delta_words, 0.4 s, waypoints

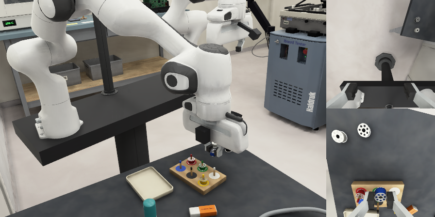R 110 453 697, 1 100 -1, 64 -1 -77, 19. L 213 261 1006, 0 100 0, -77 0 -64, 80. Camera 516, -3 42 91, 100 6 0

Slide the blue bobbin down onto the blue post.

R left 76 up 7 near 11 tipaway 0 close 10 L right 0
